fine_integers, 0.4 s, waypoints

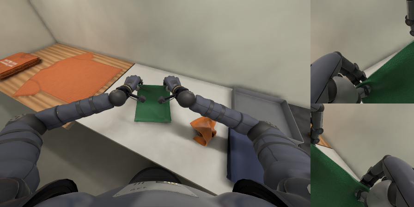R 595 -61 137, 55 17 -82, 79 21 57, 2, tips 15 42 122, 16 61 126, 3 58 126, -13 51 122, -28 53 109. L 605 92 134, 55 -17 -82, -79 21 -57, 1, tips 18 -42 123, 20 -60 127, 4 -56 126, -13 -48 122, -27 -50 109. Base. Head 0 52. Camera 126 0 567, 62 0 -78, 0 -100 0
59542,-6087,13682,16378,21521,6901,167,1543,4242,12232,1627,6065,12586,349,5753,12564,-1270,5120,12189,-2763,5347,10919,60537,9206,13367,-16414,21478,-6961,73,1760,-4235,12275,2037,-6042,12694,365,-5575,12591,-1255,-4846,12208,-2726,-5016,10889,0,0,0,0,9008

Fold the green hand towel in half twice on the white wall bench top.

57972,-6161,12977,15876,21020,7387,0,2004,7165,10623,1952,3783,11658,450,4693,12068,-1268,5187,12181,-2749,5421,10920,58979,9304,12659,-15915,20976,-7451,0,1964,-7330,10579,1907,-3497,11595,463,-4413,12009,-1246,-4798,12190,-2717,-5011,10889,-2,0,5,-8,9006
